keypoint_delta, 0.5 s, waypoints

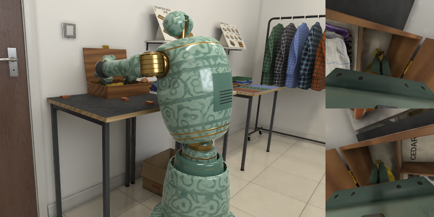R -258 262 1816, -33 90 29, 68 43 -59, 4. L -396 262 1658, -32 90 29, -68 -43 60, 4. Base. Camera 1094, 1 22 98, 100 -4 0

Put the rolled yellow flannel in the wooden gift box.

R500501500480487518520512484 L500500500480488517519513483 B500500500
